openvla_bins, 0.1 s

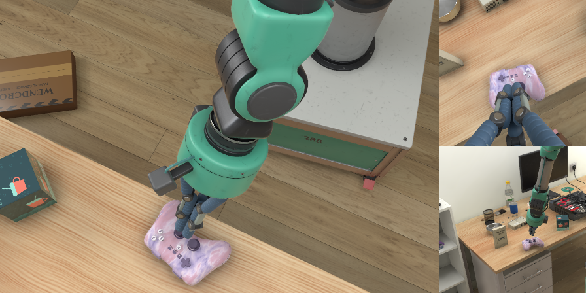R -48 116 700, -30 65 70, -94 -32 -12, 2. Camera 794, -1 -37 -93

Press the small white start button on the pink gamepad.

123 135 132 128 128 128 0
